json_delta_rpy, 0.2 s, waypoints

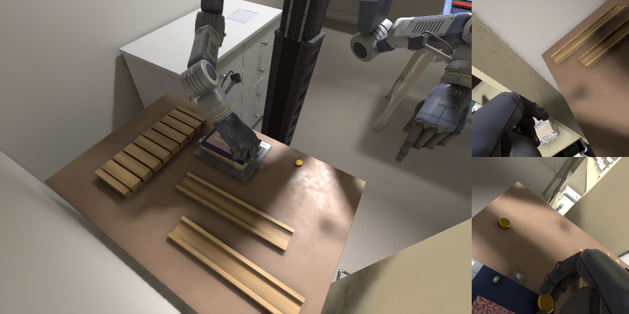R 421 151 70, -1 4 -100, -3 100 4, 17, tips 15 31 124, 24 63 125, 6 63 125, -10 40 59, -21 40 53. L 230 470 190, 0 -1 -100, -99 -11 0, 63, tips 15 7 124, 15 -99 126, 6 -44 74, -10 -40 66, -21 -39 59. Base. Camera 742 383 571, -48 -38 -79, -63 77 1

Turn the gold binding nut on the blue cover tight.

{"right": {"position": {"x": 0.2, "y": 0.8, "z": 0.9}, "rotation": {"roll": 0.3, "pitch": -0.3, "yaw": -25.5}, "grip": 0.02, "thumb": {"thumb_x": 1.0, "thumb_y": 10.6, "thumb_z": -3.3}, "index": {"index_x": -1.1, "index_y": -5.6, "index_z": -1.7}, "middle": {"middle_x": 0.1, "middle_y": -3.3, "middle_z": -1.8}, "ring": {"ring_x": -0.1, "ring_y": 0.8, "ring_z": -1.4}, "little": {"little_x": 0.5, "little_y": -0.2, "little_z": -0.1}}, "left": {"position": {"x": -0.4, "y": 0.1, "z": -0.1}, "rotation": {"roll": 0.0, "pitch": 0.3, "yaw": 0.1}, "thumb": {"thumb_x": -0.8, "thumb_y": -0.4, "thumb_z": 0.1}, "index": {"index_x": 0.0, "index_y": -0.2, "index_z": 0.2}, "middle": {"middle_x": 0.0, "middle_y": 0.0, "middle_z": 0.1}, "ring": {"ring_x": -0.1, "ring_y": -1.1, "ring_z": -1.4}, "little": {"little_x": 0.7, "little_y": -0.1, "little_z": -0.9}}, "base": {"forward": 0.6, "left": -0.6, "turn_left": 0.0}}
